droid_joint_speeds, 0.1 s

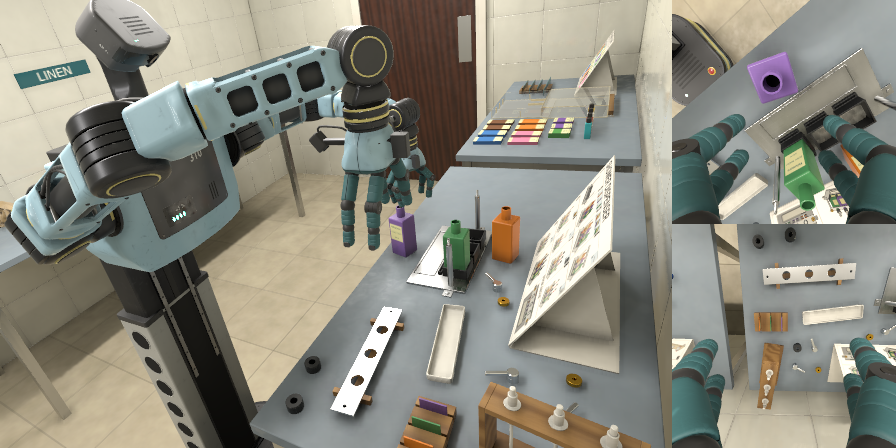R joints 119 5 -107 53 -59 97 136, 543 -31 403, 0 0 -100, 0 100 0, 112, tips 19 -66 131, 19 66 131, -19 66 131, -19 -66 131. L joints 108 90 -114 105 -92 84 67, 406 456 196, 2 0 -100, 63 78 1, 67, tips 19 42 131, 19 -42 131, -19 -42 131, -19 41 131. Torso joints 760. Base. Camera 785 -527 686, -48 75 -46, 87 46 -17

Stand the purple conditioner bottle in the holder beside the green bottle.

[-0.01, -0.01, 0.00, -0.02, 0.00, 0.00, -0.01, 0.00, 0.000, 0.000, 0.000, 0.000, 0.000, 0.000, 0.000, 0.000, 0.000, 0.000, 0.000, 0.000, -0.14, 0.26, -0.01, 0.09, -0.06, -0.06, 0.42, 0.40, 0.000, 0.000, 0.000, 0.000, 0.000, 0.000, 0.000, 0.000, 0.000, 0.000, 0.000, 0.000, 0.000, 0.000, 0.000, 0.00]
